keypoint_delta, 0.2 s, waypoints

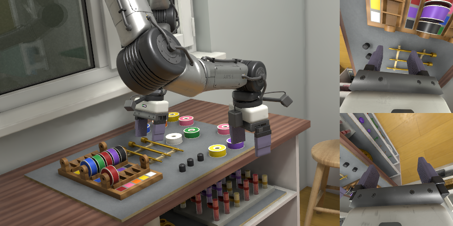R 151 481 1165, 0 100 0, 44 -1 -90, 94. L -110 519 1394, -16 97 -16, -71 0 70, 60. Camera 628, -3 31 95, 100 10 0

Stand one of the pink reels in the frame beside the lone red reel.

R500500500 L504498537531507531531506531
